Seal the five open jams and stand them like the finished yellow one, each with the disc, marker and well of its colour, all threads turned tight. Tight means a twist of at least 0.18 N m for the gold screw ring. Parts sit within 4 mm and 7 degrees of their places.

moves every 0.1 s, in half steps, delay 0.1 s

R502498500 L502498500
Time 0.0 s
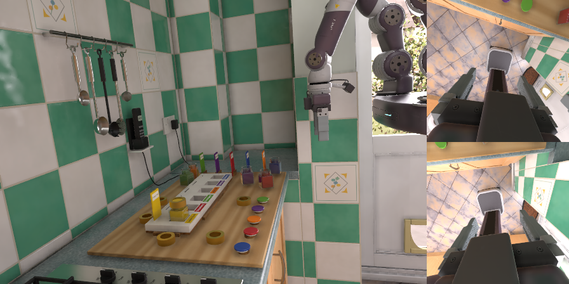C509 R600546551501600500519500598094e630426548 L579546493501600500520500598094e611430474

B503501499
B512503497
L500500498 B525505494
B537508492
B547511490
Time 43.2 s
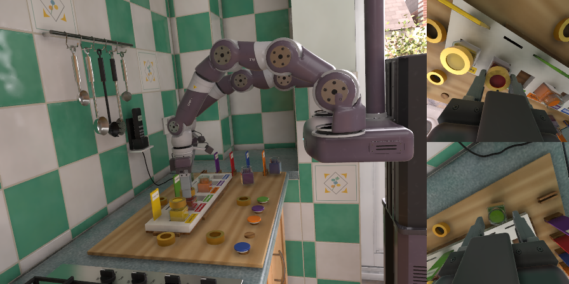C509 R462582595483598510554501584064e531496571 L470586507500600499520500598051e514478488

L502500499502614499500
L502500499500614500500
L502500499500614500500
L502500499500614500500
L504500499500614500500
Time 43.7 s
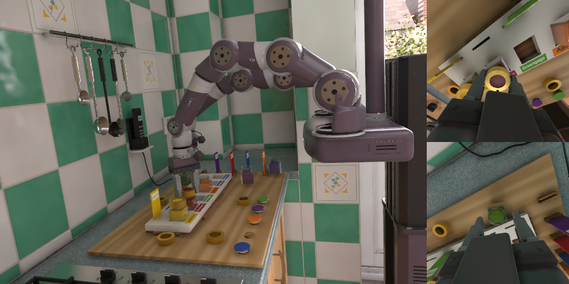C509 R462582595483598510554501584064e531496571 L470586507501600500596500530051e514478487

L504500499500614500500
L502500499500614500500
L502500499500614500500
L504500499500614500500
L504500499500614500500
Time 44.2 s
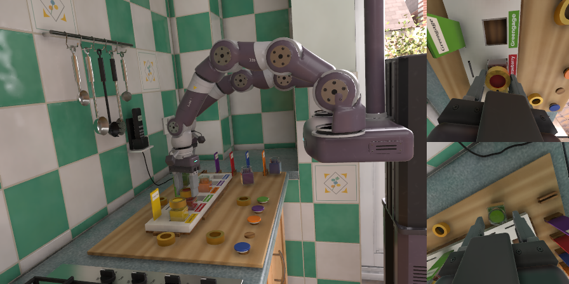C509 R462582595483598510554501584064e531496571 L470587507500600500579500439051e514478487

L504500499500614500500
L501500497500610500500
L501500497500596500500
L503500497500574500500
L503500497500540500500
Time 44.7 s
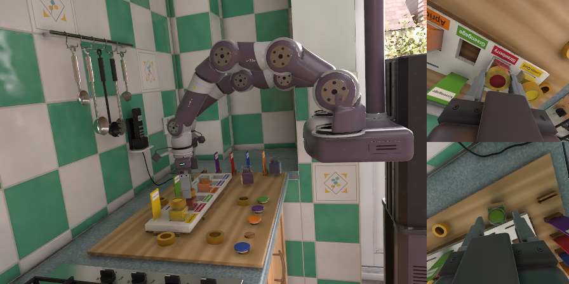C509 R462582595483598510554501584064e531496571 L470587507501600500488500401051e514479487

hold
hold
R503500497 L501500497500498500513
R503508495
R501520496502498499500 L501500497500494500500
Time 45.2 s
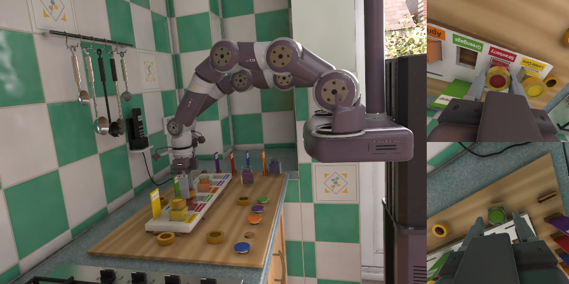C509 R462583595483598510554501584064e531496571 L470587507501600500484500401051e514479487

R498532494501498497500 L501500497500468500500
R500542494 L504500499500438500500
R503544495 L504500499500414500500
R503536497 L502498499500400500500
R504522499 L502496499500394500500
